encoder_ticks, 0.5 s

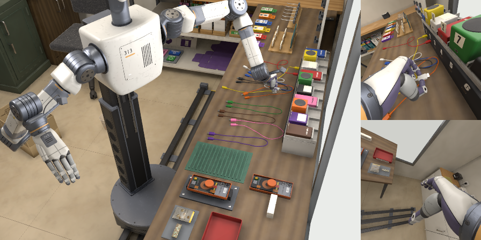R joints -14 59 57 126 75 -102 9, 360 -479 372, 0 0 -100, 100 0 0, 96, tips 15 -12 123, 21 106 124, 4 106 125, -13 107 122, -28 104 102. L joints 72 81 -122 93 40 -67 170, 348 657 36, 28 20 -94, 52 -86 -3, 5, tips 18 -32 106, 18 -59 108, 7 -45 65, -10 -42 58, -21 -41 52. Torso joints 787. Base. Camera 1218 -695 1237, -58 47 -66, 67 74 -6
1885,2722,2693,3481,2905,891,2154,96,15,-12,123,21,106,124,4,106,125,-13,107,122,-28,104,102,2871,2973,656,3104,2504,1281,3981,5,18,-32,106,18,-59,108,7,-45,65,-10,-42,58,-21,-41,52,787,0,0,2048

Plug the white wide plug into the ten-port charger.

1883,2717,2692,3482,2903,892,2151,96,15,-12,123,21,106,124,4,106,125,-13,107,122,-28,104,102,2831,2913,695,3003,2542,1315,3949,0,17,-33,106,19,-55,105,7,-45,63,-10,-43,56,-21,-41,51,789,0,0,2048
